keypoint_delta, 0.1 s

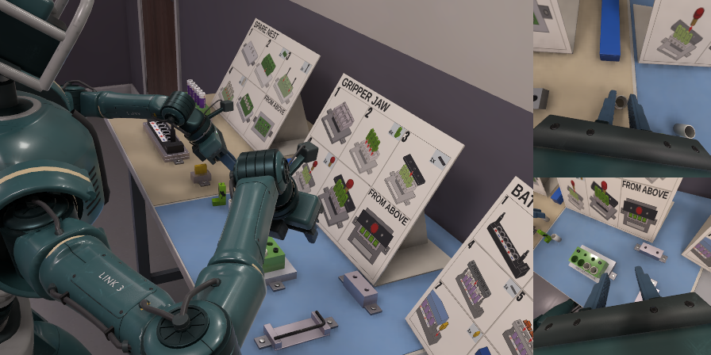R 63 535 838, 29 78 55, 89 -1 -45, 45. L -52 652 1288, 63 77 12, 19 0 -98, 22. Base. Camera 692, 1 46 89, 100 -3 0

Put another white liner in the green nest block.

R500500500 L502470485496500513506500471
